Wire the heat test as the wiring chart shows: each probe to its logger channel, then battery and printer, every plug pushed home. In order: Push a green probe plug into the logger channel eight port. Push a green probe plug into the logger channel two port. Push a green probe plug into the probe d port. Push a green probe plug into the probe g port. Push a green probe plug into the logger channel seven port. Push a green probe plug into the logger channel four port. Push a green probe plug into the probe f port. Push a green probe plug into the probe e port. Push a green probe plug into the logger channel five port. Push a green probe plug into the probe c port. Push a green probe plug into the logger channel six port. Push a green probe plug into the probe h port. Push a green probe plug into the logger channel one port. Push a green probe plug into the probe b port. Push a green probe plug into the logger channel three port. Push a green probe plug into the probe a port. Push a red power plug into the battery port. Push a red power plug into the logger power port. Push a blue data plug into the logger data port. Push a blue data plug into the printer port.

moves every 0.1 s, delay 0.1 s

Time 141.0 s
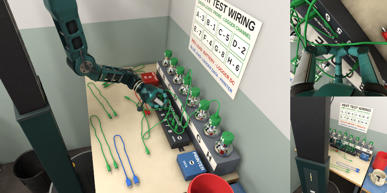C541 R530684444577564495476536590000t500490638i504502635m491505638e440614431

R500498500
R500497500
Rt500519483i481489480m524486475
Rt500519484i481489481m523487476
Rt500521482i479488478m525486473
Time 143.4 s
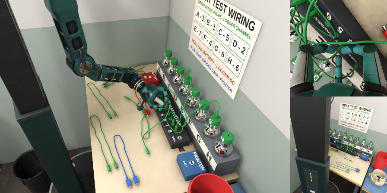C541 R530683444576564495476536590019t500482637i515508636m484509636e439614430

R483479502501501500500
R474473504502502502500i499500500
R468471505504504506500
R463477507506505512500
R461485509507505518500
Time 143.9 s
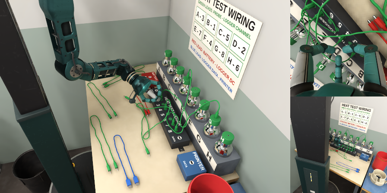C541 R517671446572569494478531593021t500482637i516510637m484509636e429613419

R462494510508504524500
R465501511509502527500
R471506516509500528500
R475511522509499527500
R481517527509500527500
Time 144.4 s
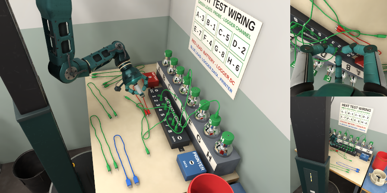C541 R497671453534594504474505596020t500482637i516509637m484509636e429613420

R484521529509502527500
R488522526508506527500
R490523522508510527500
R492520516508514527500
R494516511508516527500
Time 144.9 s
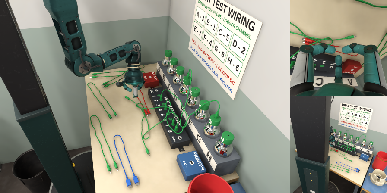C541 R488683467486597519489480597020t500482637i516509637m484509636e444613433

R496512508507516524500
R497510506506515520500
R496512505505512515500
R495513504503508510500
R496508502501504505500
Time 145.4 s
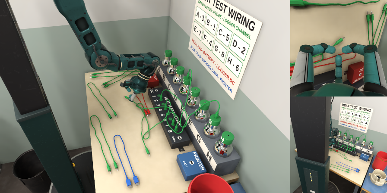C541 R484689471459583537524471593020t500482637i516509637m484509636e459610439

hold
hold
R496505503
R493510506500499500500
R492512508500498500500
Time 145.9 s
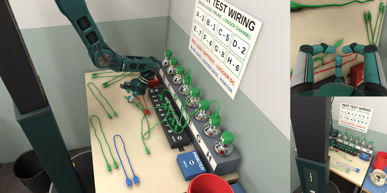C541 R482692472457582538526471592020t500482637i516509637m484509636e459610440

R493512508500498500500
R495512505
R498511501
R500509500
R500506500
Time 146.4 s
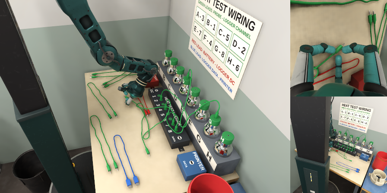C541 R480698475456582537524471593020t500482637i516509637m484509636e463608443

R500504499
hold
Rt500499500
hold
Rt500502500i497498500m501499501
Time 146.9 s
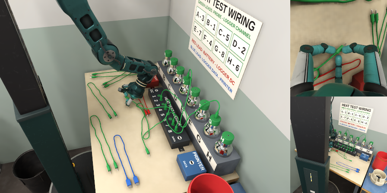C541 R480699475457582537524471593019t500482636i516509637m485509636e463608443

Rt500504501i495497500m503498501
hold
Rt500504500i495497499m504498500
R498502500t500504500i495497499m504498500
Rt500504500i495497500m504498500
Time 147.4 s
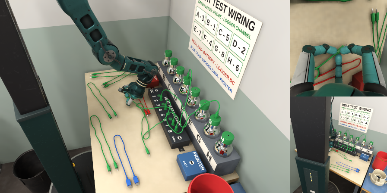C541 R480699475457582537524471593010t500487636i511506637m488507636e463608443

Rt500500499i499500500m501500500
Rt500502498i497498498m503498497
Rt500502497i497498497m505497495
hold
Rm504497497
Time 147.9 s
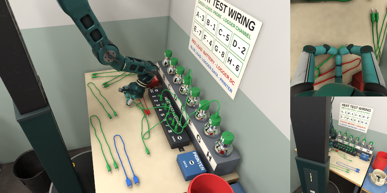C541 R480699475457582537524471593007t500488636i509505635m488507636e463608443

Ri498499500
hold
Ri500500501
R498499499
R498496499t500503498
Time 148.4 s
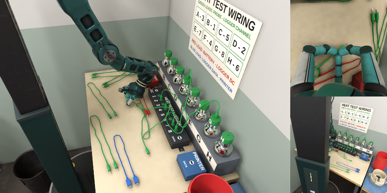C541 R480699475457582537524471593006t500488636i508505635m489506635e463608443

R499492500m503497498
R499490500t500504498i496498498m504497497
R500489500i495497497m505496497
R500487500t500505497m505496496
R500485500t500506496m506495495
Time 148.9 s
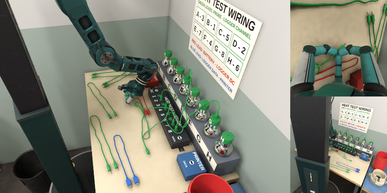C541 R480694475457582537524471593004t500489636i506503634m490506636e459610441

R500486500i496498497m507496495
R499491500t500506496i495497497m508495494
Rt500507496i495497496m509495494
Ri494497496
Rt500508495i493496496m510494493
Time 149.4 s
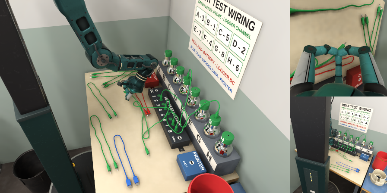C541 R480690475456582537524471593002t500489636i505503633m490506636e457610439

Rt500509494i492496494m511494491
R502498501i492495494m512493491
R507490504502500497500t500510493i491495493m513493490
R514480508504499492500
R521473510506499488500t500511492i490494492m514492488
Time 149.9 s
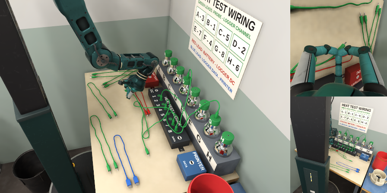C541 R483685476461583539522467592001t500489636i505503634m490506636e455611439

R525470509506498484500t500512492i489494491m515491488
R527469501504497479500t500512491i488493490m515491487
R525469491501497475500t500513490m516491486
R521471480498497473500t500514490i487492489m517490485
R518474470495496474500t500514489i486492488
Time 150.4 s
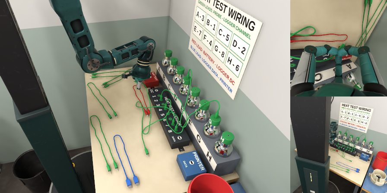C541 R497669475494590542502458591001t500490637i505503634m491505637e445613433

R519476464493496475500t500515489m518490484
R521477462492497477500t500515488i485491486m519489482
R523477462491497479500
R526477462490497480500t500516487i484491485m520488481
R528477462489496481500
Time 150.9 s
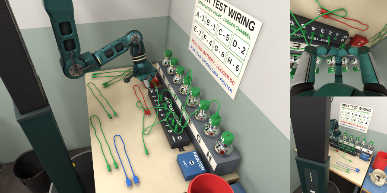C541 R512655453532590528479478595001t500490637i504503634m491505637e432613426

R528477462488496482500t500517486i483490483m521488479
R530477464487496483500
R532477466486497483500t500518485i482489482m522487478
R536478467486497484500m523487477
R538479468486498485500t500519484i481489481m523487476
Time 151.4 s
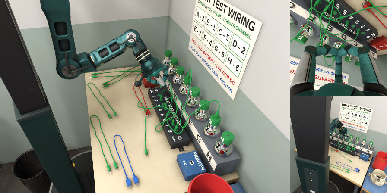C541 R528643435555583513470505595001t500490637i504503634m491505637e430613426

R541479467488500485500i480489480m524486475
R542480467489500486500t500520483i480488479
R543483466490501487500m525486474
R545487467491501489500t500521482i479488478m525485473
R545497476493501491500t500521481i478488477m526485472
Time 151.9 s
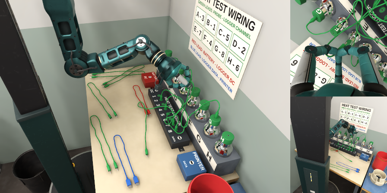C541 R551633417573569498474530592001t500490637i504502634m491505637e441614428

R542508485495501494500t500522481
R532517495497500496500i478487476m526485471
R521520501
R510514502
R503505501t500521482i479488478m525486473
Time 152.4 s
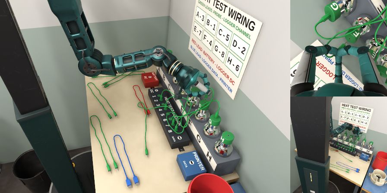C541 R566639414577564495476536590000t500490638i504502635m491505638e451612429

Rt500519484i481489481m523487477
Rt500517486i484491484m520488480
hold
R501503500499500501500
R500505500498500502500
